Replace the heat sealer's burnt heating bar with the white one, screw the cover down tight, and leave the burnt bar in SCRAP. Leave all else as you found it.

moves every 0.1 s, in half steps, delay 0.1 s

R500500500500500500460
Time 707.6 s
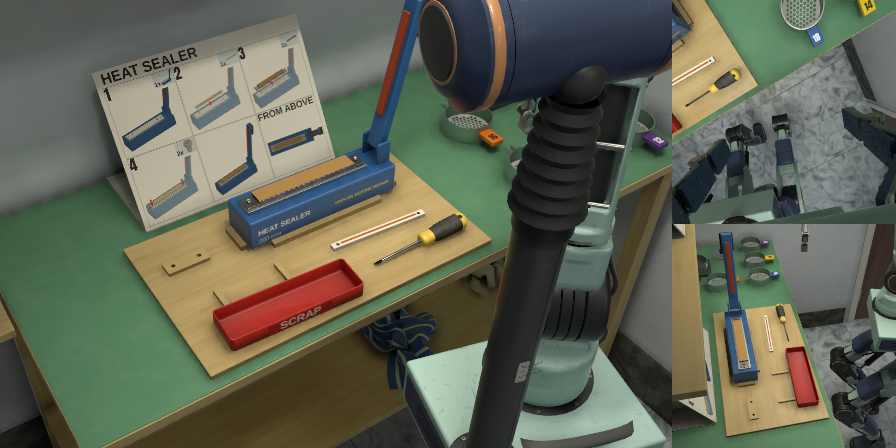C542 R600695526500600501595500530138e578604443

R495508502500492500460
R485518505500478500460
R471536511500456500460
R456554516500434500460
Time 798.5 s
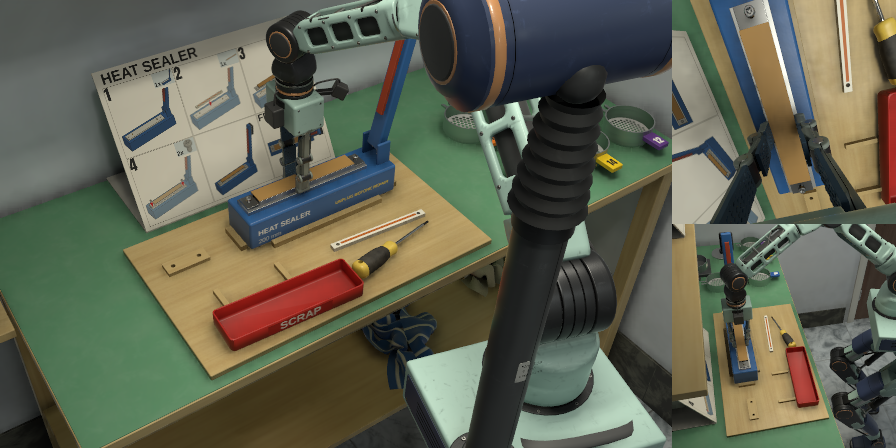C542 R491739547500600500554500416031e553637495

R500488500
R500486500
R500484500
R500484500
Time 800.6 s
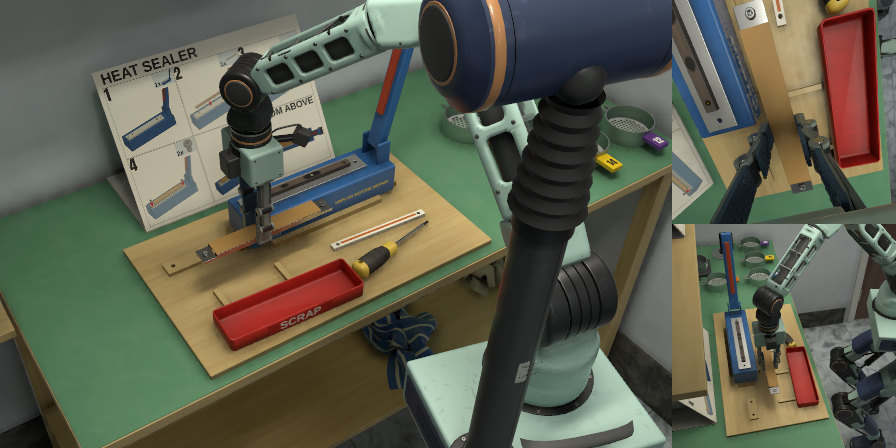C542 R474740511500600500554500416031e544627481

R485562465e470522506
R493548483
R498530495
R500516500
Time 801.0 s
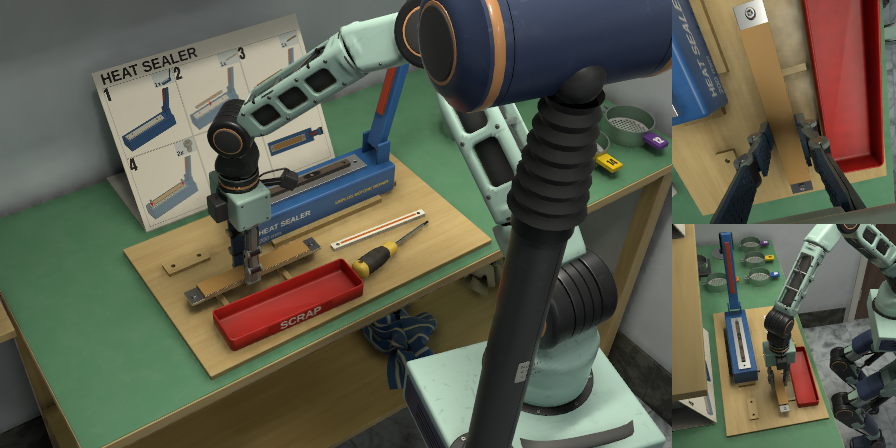C542 R470752502500600500554500416031e538631482

R500512500
hold
R500502500500500500511
hold
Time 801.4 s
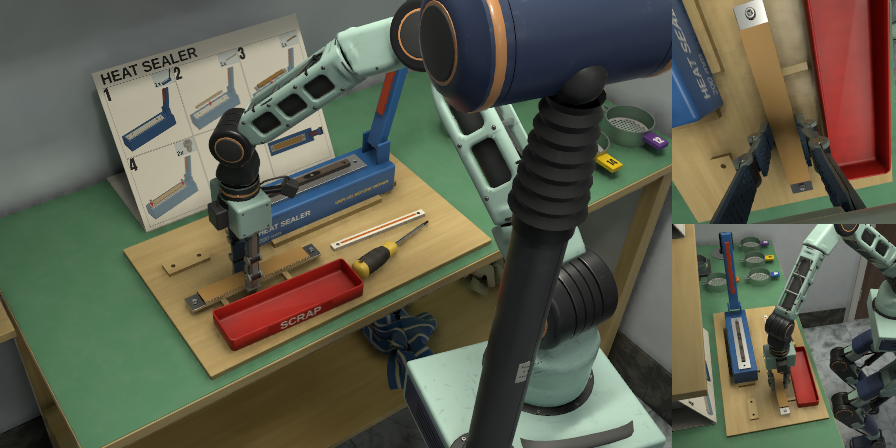C542 R470756502500600500554500416031e537632483

hold
hold
hold
hold
R500494500
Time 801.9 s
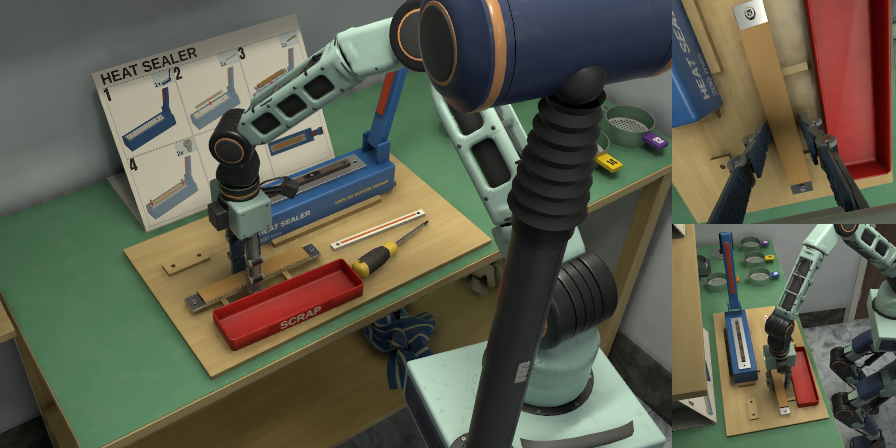C542 R470756502500600500554500416042e537633483

R500488500
R500480500
R501472503500500500484
R504454512
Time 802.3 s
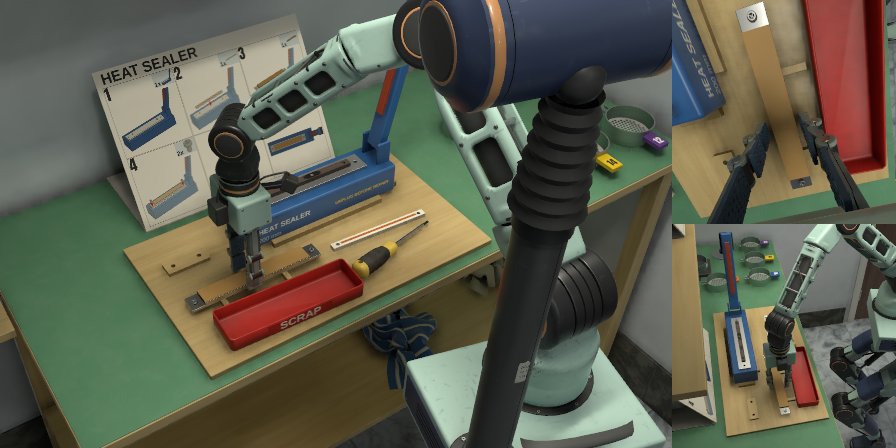C542 R470753502500600500554500416042e538631482

R510438525
R519434547
R527440567e536492513
R531452579e533502520
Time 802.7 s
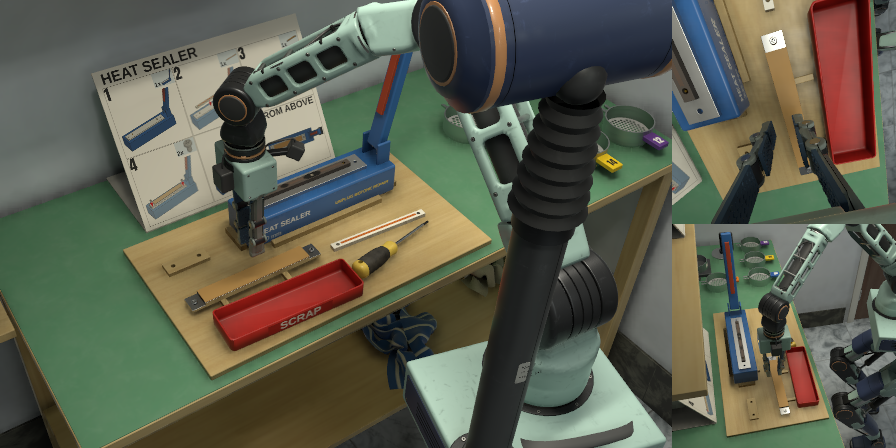C542 R473740509499600500554500416026e543627480

R535462587e528506523
R535470587e521512524
R536474589e518516528
R536478589e516520527
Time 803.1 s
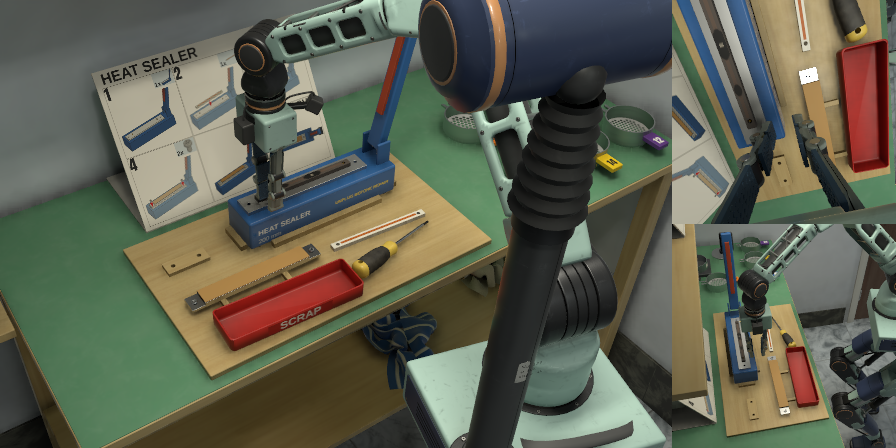C542 R480732526499600500554500416026e550628485

R534478584e513520528
R526482564
R519488543
R508496520
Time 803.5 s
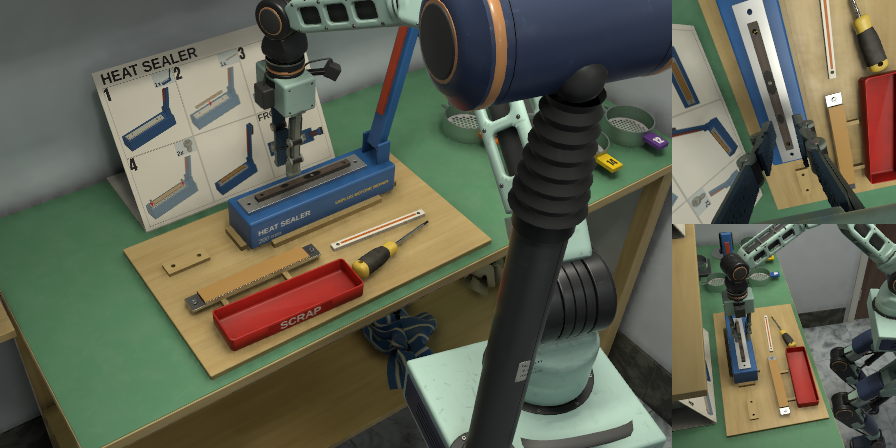C542 R487727544499600499554500416026e553632491

R502500507
hold
hold
R511510506
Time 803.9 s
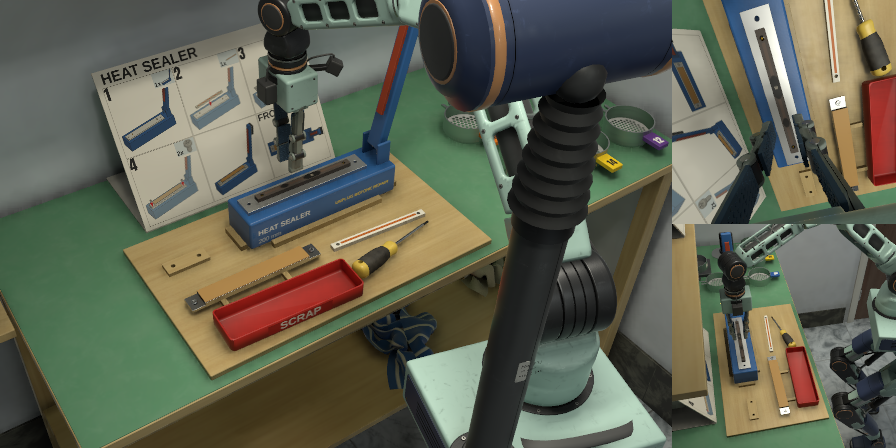C542 R488727546500600500554500416026e553633492

R519524511
R522540514500502500500
R521548514
R512542508
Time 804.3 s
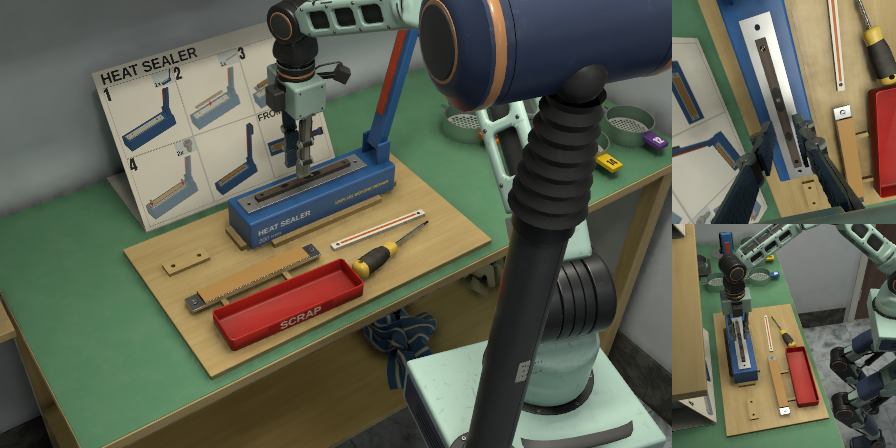C542 R491732548500600500553500415026e554634493

R504528501
R501516498
R500510500
hold
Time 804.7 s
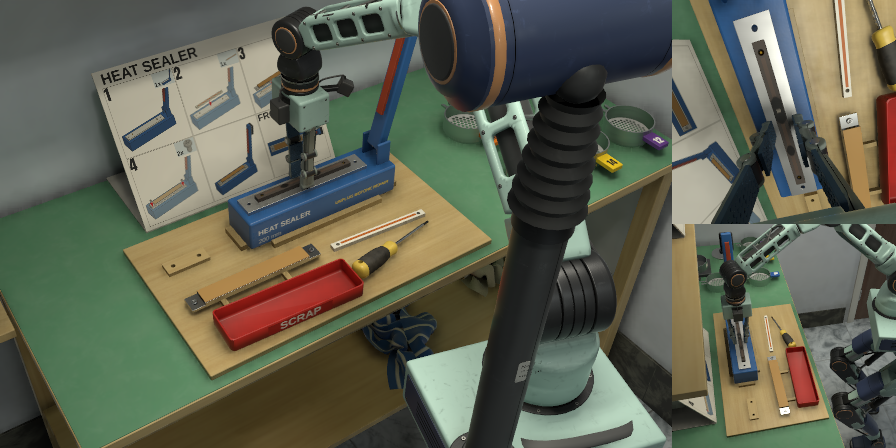C542 R493739549500600500553500415026e554636495

hold
R500500500500500500474
hold
hold
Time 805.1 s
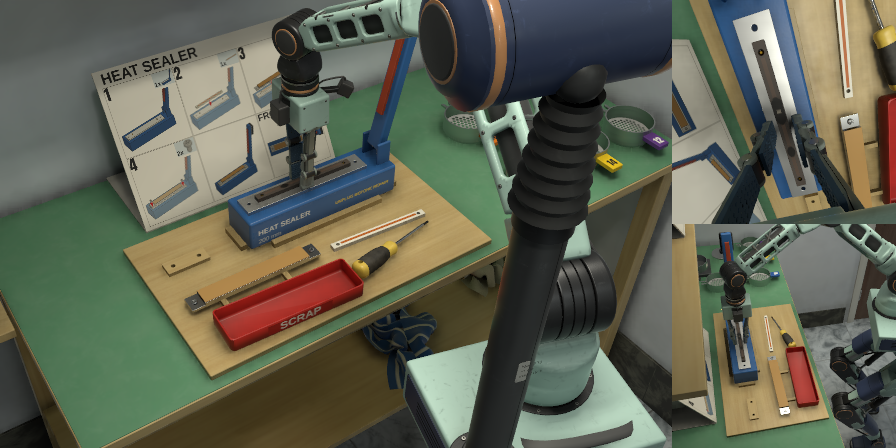C542 R493739549500600500553500415020e554636495

hold
hold
hold
hold
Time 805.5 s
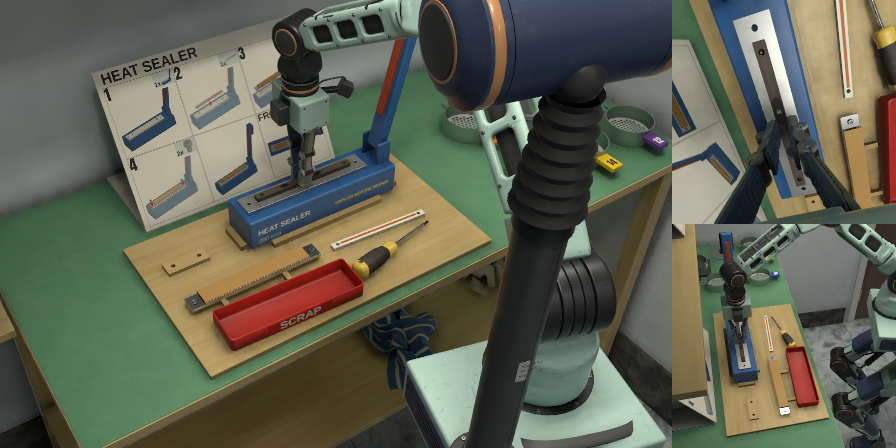C542 R493739549500600500553500415013e554636495

hold
R500494500
R500488500
R500480500
R499474497
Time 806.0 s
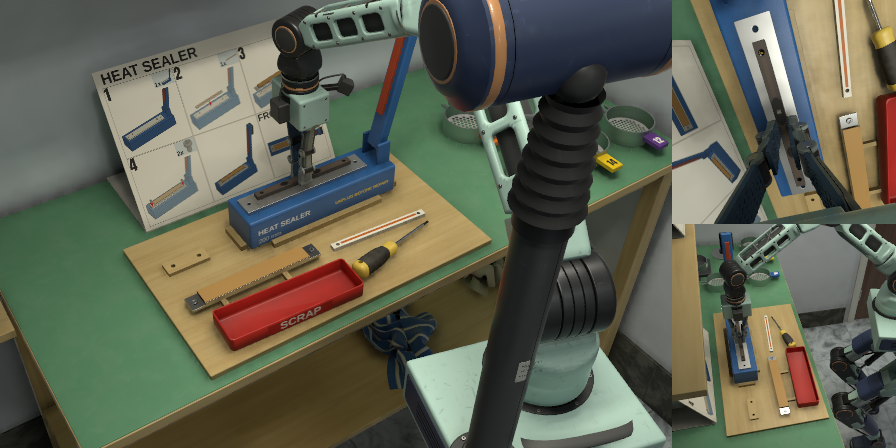C542 R493738549500600500553500415013e554636495

R497468484
R494468462e510474478
R491486435e509468469
R488510413501502498500e502466465
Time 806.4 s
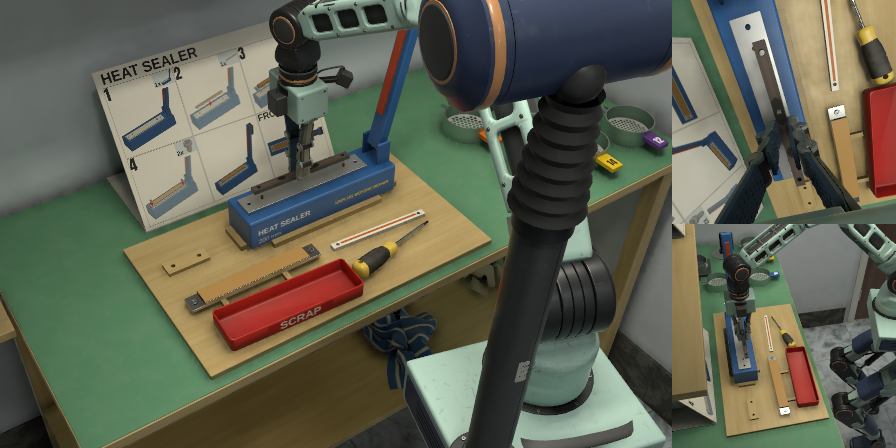C542 R492731543499600500553501415013e555632491

R486524402
R485526399498502499500
R484524401
R486524402497502501500
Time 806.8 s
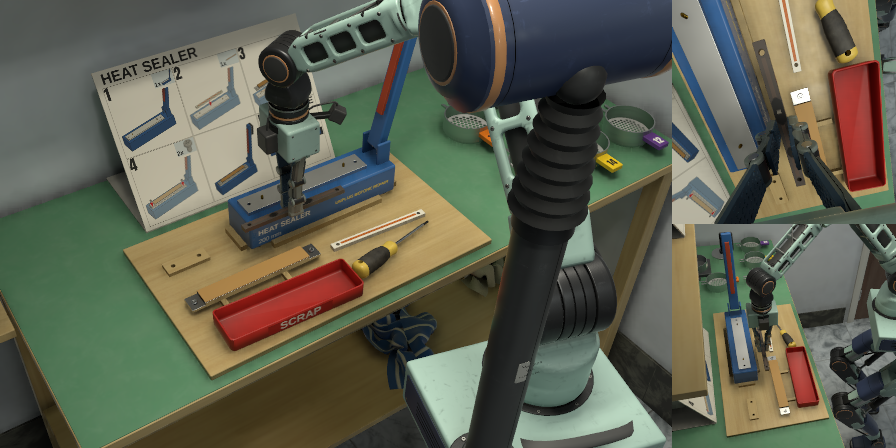C542 R489736525500600501552501414013e554624483

R485526399
R486526402500502500500
R486526402e484488473
R487522406
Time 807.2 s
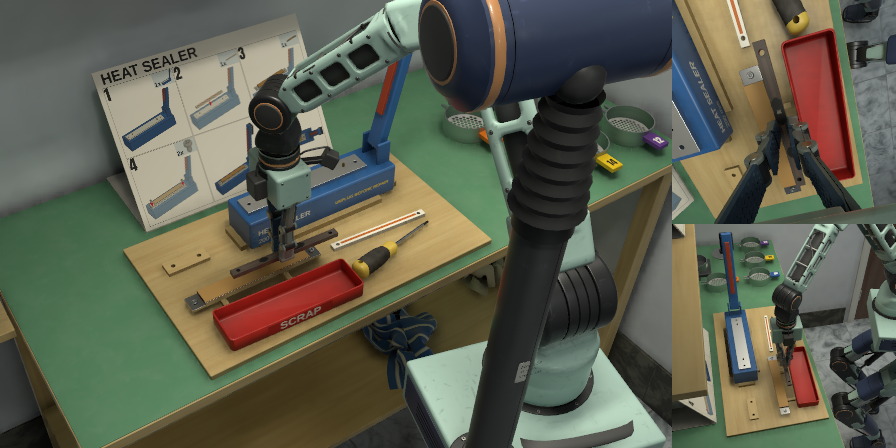C542 R485742500500600501550501414013e551620475

R488518426
R491512452
R498506476498502499500
hold
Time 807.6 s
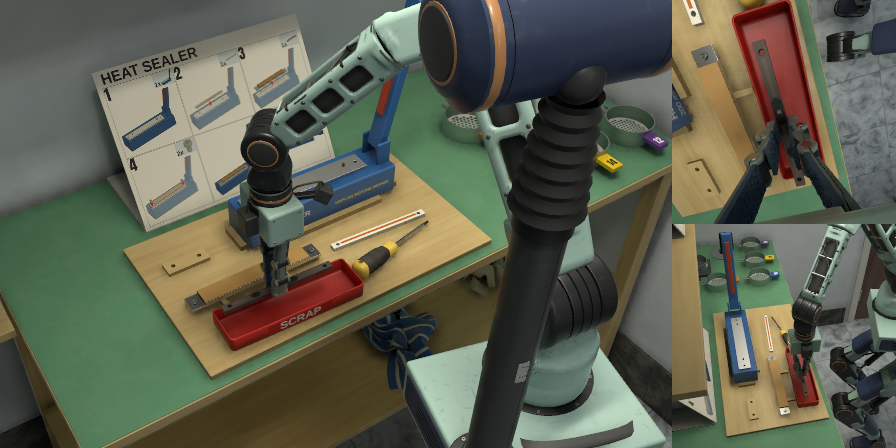C542 R483746486500600501550500414013e547618470

hold
hold
R511508504
R523516506
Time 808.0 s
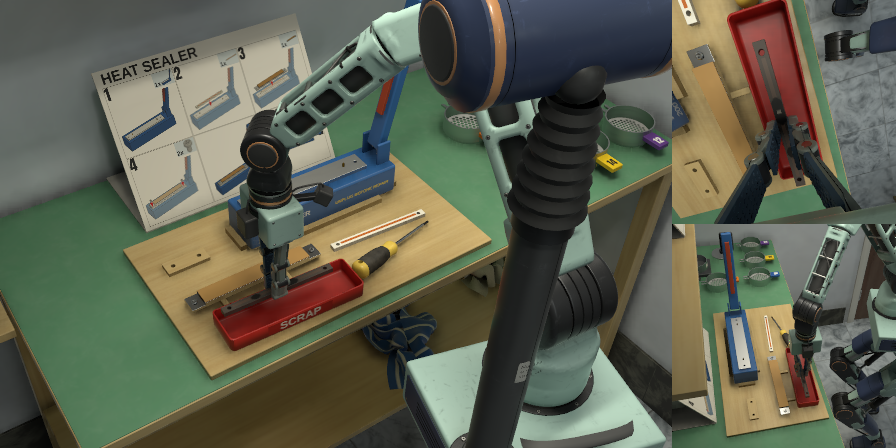C542 R483746486500600500550500413013e547618470

R523532506499500502500
R515544505
R508540503
R501526498
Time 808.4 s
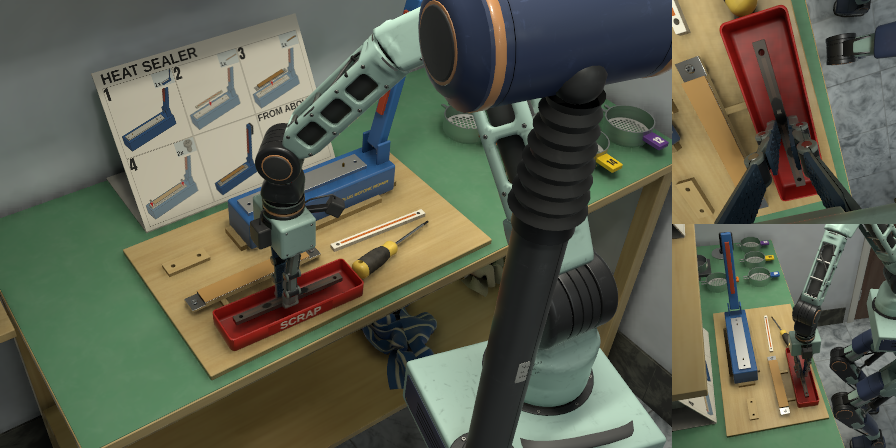C542 R487754487500600500550500413013e547620472

R500514500
R500508500
hold
R500500500500500500511
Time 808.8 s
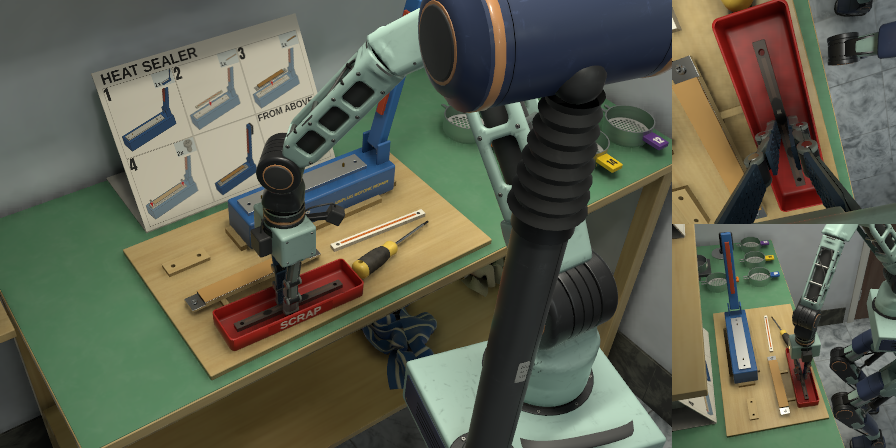C542 R488757487500600500550500413013e545621474

R500500500
hold
hold
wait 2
R500496500
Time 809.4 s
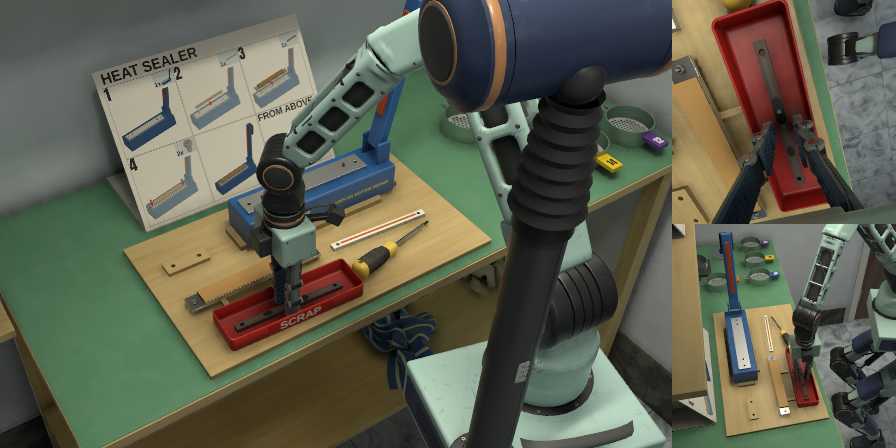C542 R488757487500600500550500413024e545621474

R500490500
R500480500
R501472503500500500503
R513462517e531484496
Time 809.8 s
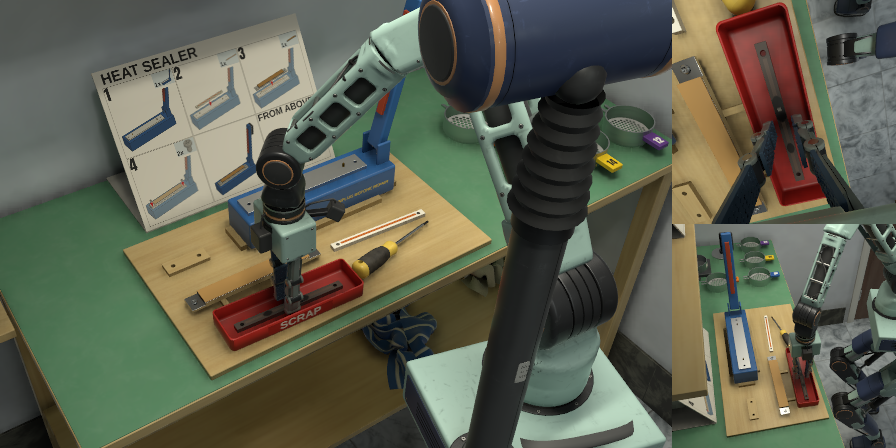C542 R488754487500600500550500413024e546620473

R527456537
R546470563
R560488581500502500500
R566498589
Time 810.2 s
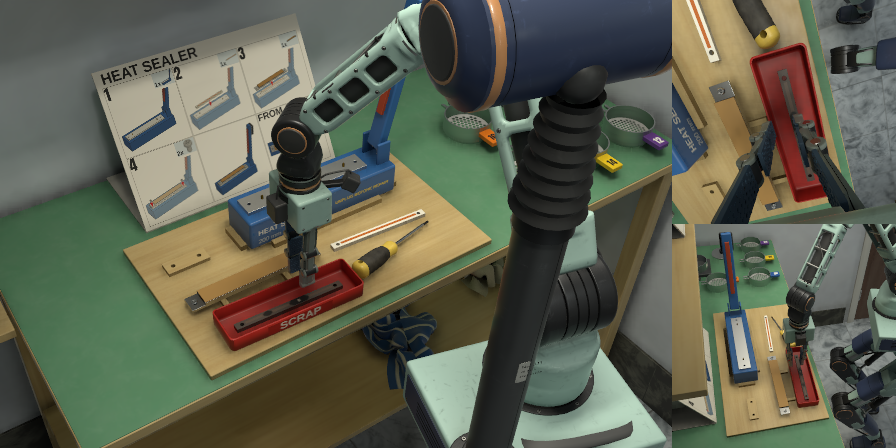C542 R495746497500600500550500413027e554617472

R568498590
R567498587e542512530
R570498591501502498500
R568500590
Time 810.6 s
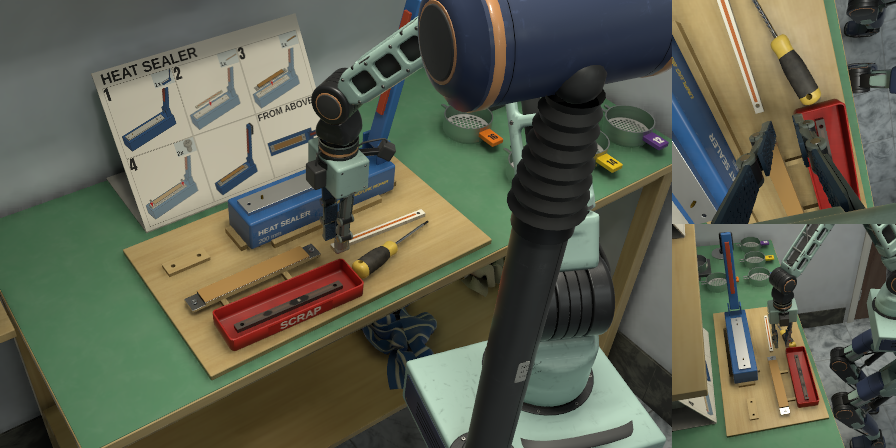C542 R510746517499600500549500413027e563618477

R563498586500502500500
R551498567
R535498544
R518500521
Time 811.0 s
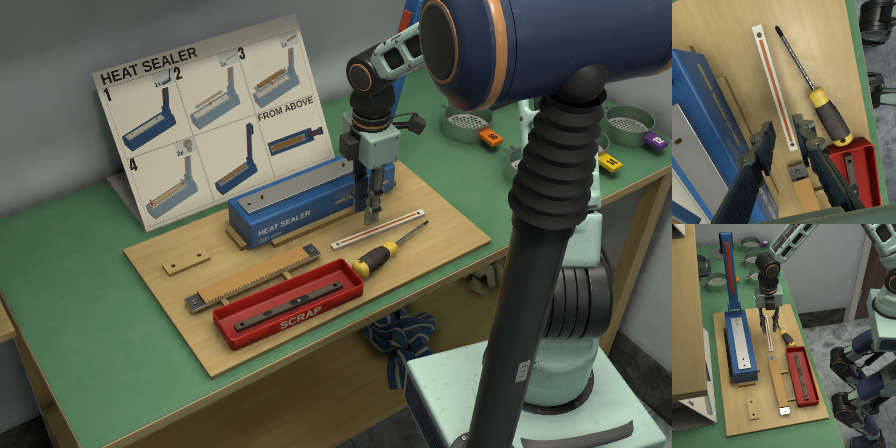C542 R523745533499600499548500412027e571621483

R506500508
hold
hold
R506512500
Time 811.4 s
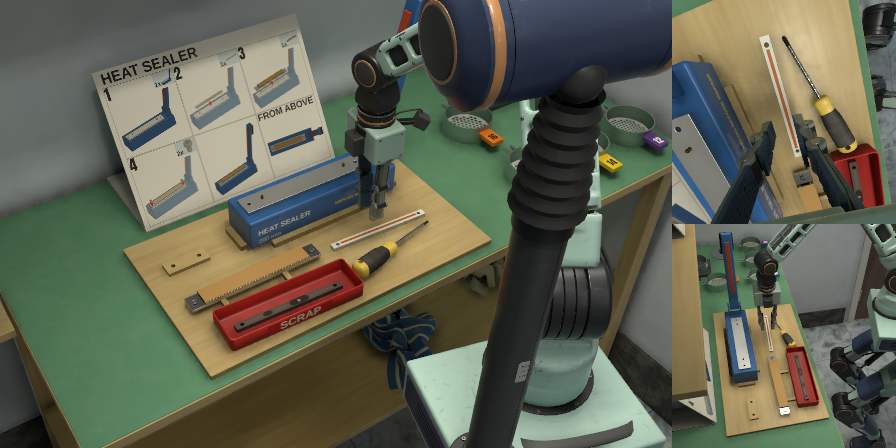C542 R524745535500600500548500412027e572622484

R512526502
R516542502
R515550501e504522525
R508540501
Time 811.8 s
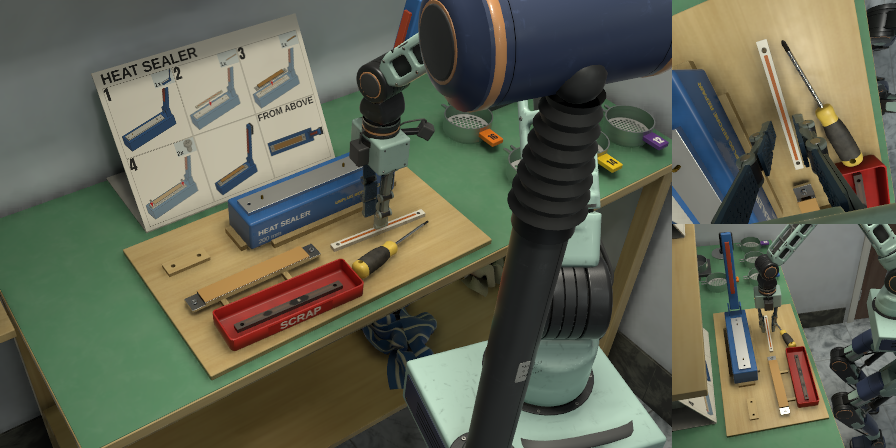C542 R527752535500600500548500412027e572624486

R502528501
R500516500
R500510500
R500506500
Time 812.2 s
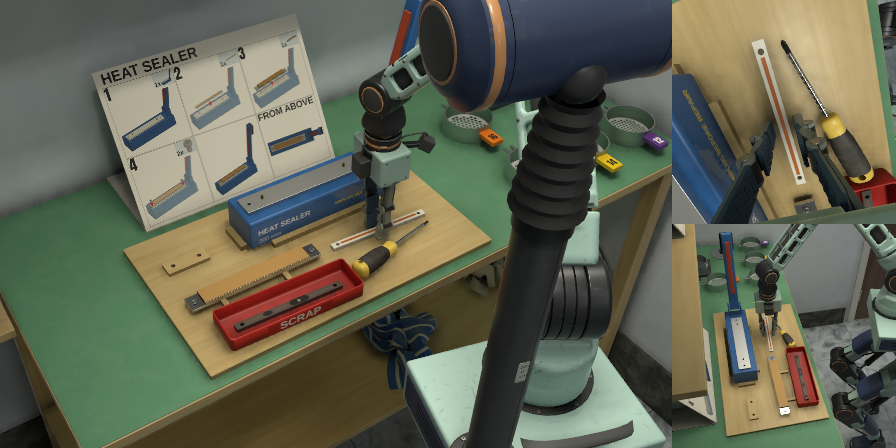C542 R528758536500600500548500412027e572627489

hold
hold
R500498500500498500473
hold
hold
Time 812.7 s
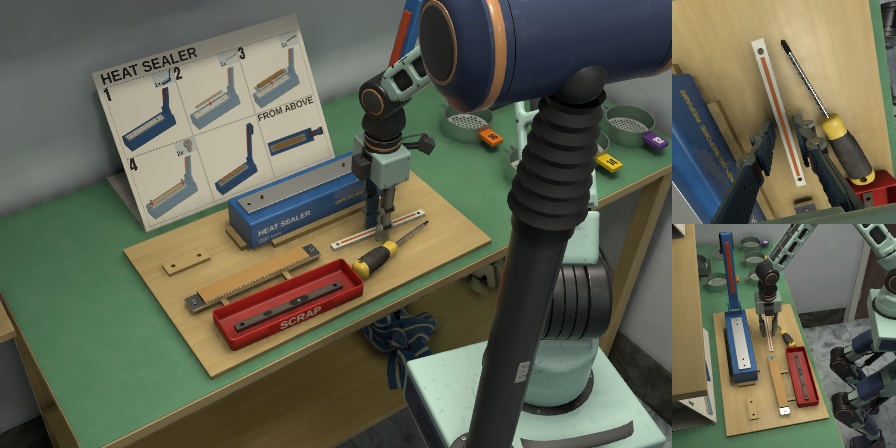C542 R528758536500600500548500412027e571627490

hold
hold
hold
hold
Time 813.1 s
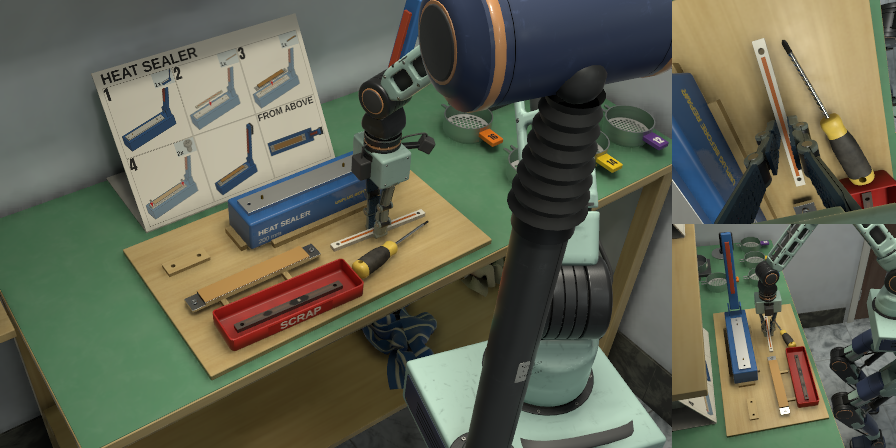C542 R528758536500600500548500412013e572627490

hold
R500496500
R500490500
R500480500
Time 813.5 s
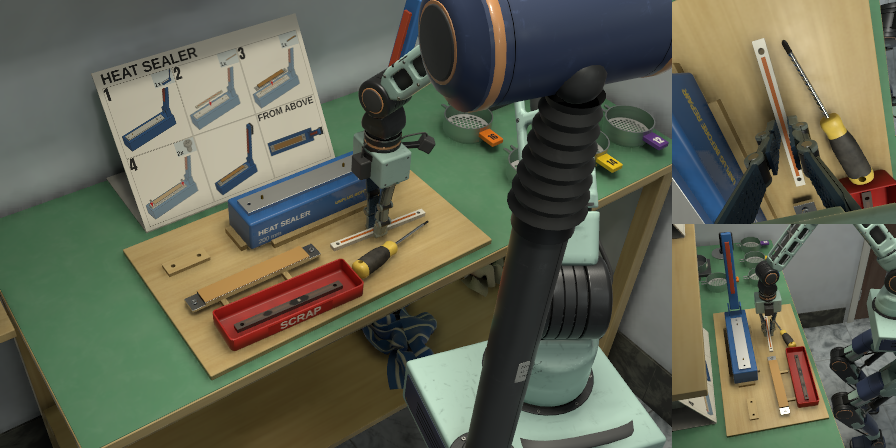C542 R527758536500600500548500413013e572627490

R498470499
R487454502
R471442504
R446442508501498498500
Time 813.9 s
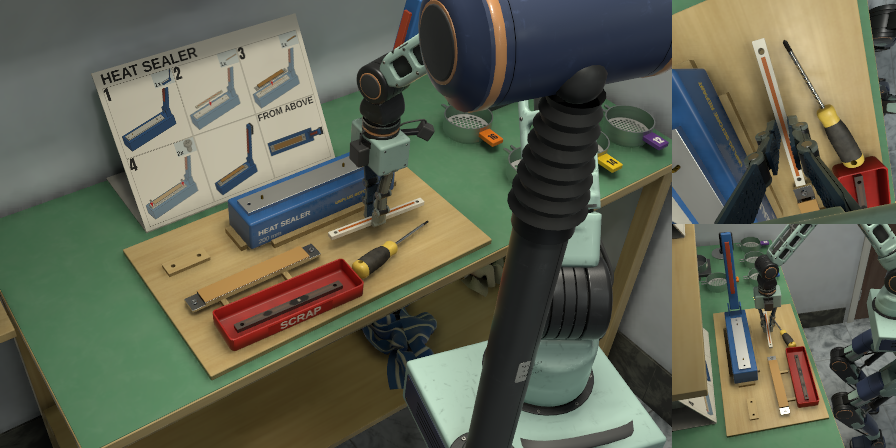C542 R526749536499600500548500412013e572624486

R426448512501496498500e471504503
R415454512498496499500
R415454512500496500500
R415454512500496500500
